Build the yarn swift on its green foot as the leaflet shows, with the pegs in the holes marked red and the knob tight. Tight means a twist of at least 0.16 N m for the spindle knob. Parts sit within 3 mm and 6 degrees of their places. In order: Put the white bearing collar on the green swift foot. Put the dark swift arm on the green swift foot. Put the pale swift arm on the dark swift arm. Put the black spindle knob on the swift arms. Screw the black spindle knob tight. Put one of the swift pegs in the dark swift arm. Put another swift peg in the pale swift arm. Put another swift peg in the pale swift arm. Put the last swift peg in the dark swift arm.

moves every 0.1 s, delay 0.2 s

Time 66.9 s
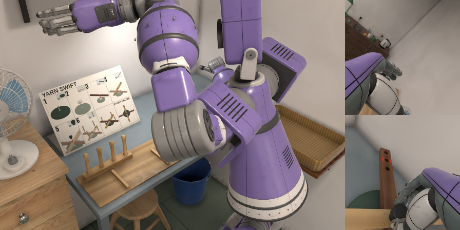C535 R565727635499600500562501578024t516525624i526564626m507565625r490543556e576696546 L442556434424520562562494578096t515512623i521394624m504394625r487393622e506586364

R498500499499536499500t501509498i498495499m500497499
R498500499499510499500t501500500i500501500m500501500
R499501499500480499500t501499500i500501500m500501500
R499501499500456500500t500498500i500501500m500501500
R499501499500444500500t500498500i500502500m500502500e539535470
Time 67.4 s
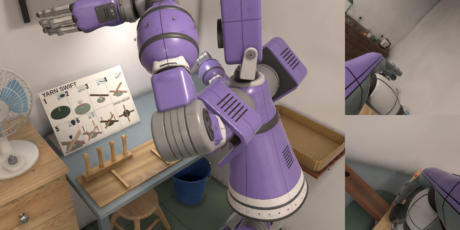C535 R565726635500600500599500517026t516524625i525565626m506566625r490543556e561683557 L442556435424520562562494578096t515512623i521394624m504394625r487393622e506586364

R499500500500441500500t499495500i500506499m500505500r500499502
R500500500500441500500t499495500i499509499m500509500r500499505
R501500500500441501500t499497500i498507499r500497506
R501499500500440501500i498503500m500502500r500498506
R501499501500442501500t499501500i499499500r500499505
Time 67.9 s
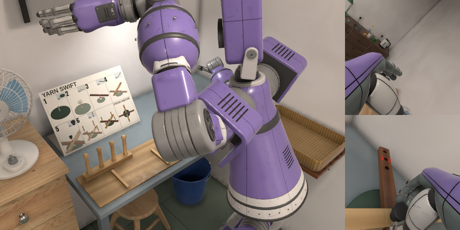C535 R565727634501600500547500588038t516519625i526572626m506573625r490542558e579697544 L442556434424520562562494578096t515512623i521394624m504394625r487393622e506586364

R501500501500441501500m500498500
R501500501500442501500r500500502
R501499501499443501500
R501499501499443501500r500500501
R501499502499441502500e496464540
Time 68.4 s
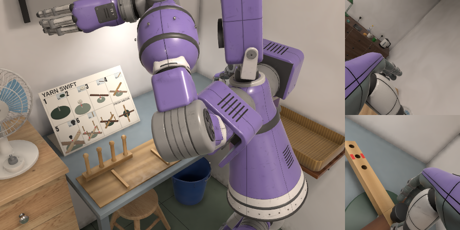C535 R565727634502600500446501584040t515519625i524574625m506575625r490540565e604693547 L442556435424520562562494578096t515512623i521394624m504394625r487393622e506586364

R501499502499445502500t500503500i500497500m500497500
R501498501500466502500t500506500i500495500m500495500
R501497501500487501500i500495500m500495500
Rt500505500i500495500m500495500
R500499500500504500500t500500499i500495500m500495500
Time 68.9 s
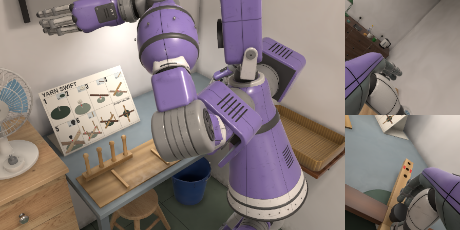C535 R565727635500600501400500510035t515522625i524572625m506572625r490540566e603676564 L442556435424520562562494578096t515512623i521394624m504394625r487393622e506586364

R500501500500524499500i500495500m500495500
R500501500499544499500t501508498i499497499m500498499
R501501499500556500500t502522495i499493498m500493497r500500497e514535461
R501500499501559500500t504532489i498487495m499488494
R500500500501559500500t504533488i498485495m499485493r500500497e486530469
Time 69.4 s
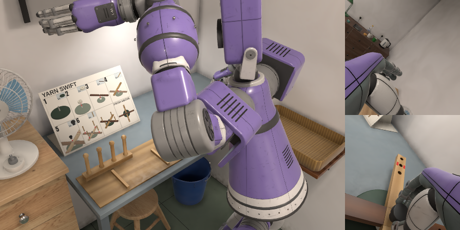C535 R565727634501600500407501537028t514523624i524566626m506567626r490540566e607682558 L442556435424520562562494578096t515512623i521394624m504394625r487393622e506586364

R500500501500558500500i497483494m499483493r500500497
R500500501500559500500r500500497
R500500501501558499500r500500497
R500500500501560499500m500484494r500501497
R500500500500559499500
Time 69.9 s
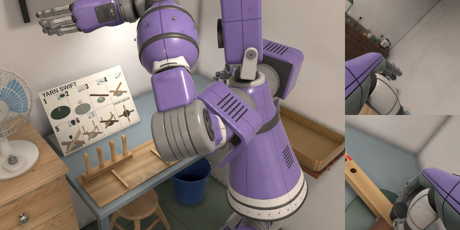C535 R565727634500600499484501599025t514527624i524567625m506567625r490540561e599696544 L442556434424520562562494578096t515512623i521394624m504394625r487393622e506586364

R500500501500559499500r500501497
R500500501500558499500
R500500500500559499500
R500500500500554499500t504524492i498488496m499488495r500501499
R500500500500534499500t501508498i499496499m500496499r500500501
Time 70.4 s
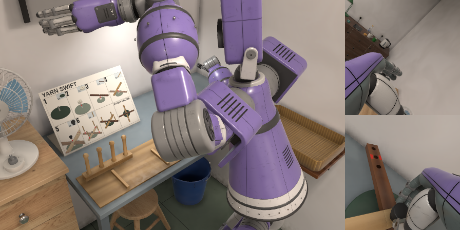C535 R565727634499600500578501563025t514527624i524566625m507567625r490542557e572693549 L442556434424520562562494578096t515512623i521394624m504394625r487393622e506586364

R500500500500510499500t500499500i500501500m500501500
R500500500500480500500t500499500i500501500
R500500500500456500500t500499500i500502500m500502500
R500500499500444500500t500498500i500502500m500502500e542537470
R500500499500441500500t500494500i500505500m500505500r500500501
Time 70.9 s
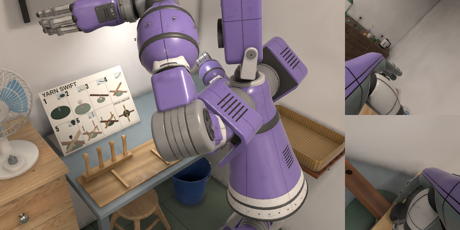C535 R565727635500600500596500528029t514525624i524568625m507569626r490542557e563685555 L442556435424520562562494578096t515512623i521394624m504394625r487393622e506586364

R501500500500441500500i500506500m500505500r500499504
R501500500500442501500i500503500m500503500r500499506
R501499500500440501500t501499500r500499506
R501499501500441501500r500500504
R501499501500441501500
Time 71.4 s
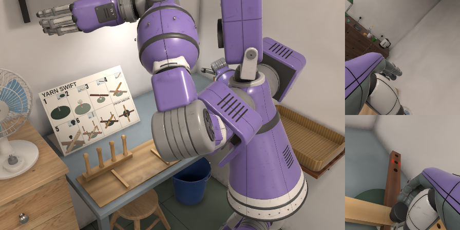C535 R565727634501600499527501596040t514519624i524574625m507575626r490541561e586698543 L442556435424520562562494578096t515512623i521394624m504394625r487393622e506586364

R500499501500442502500r500500501
R500499501500441502500r500500501
R500499501500441502500
R501499501499442502500
R500498502500445502500t500503500i500497500m500496499
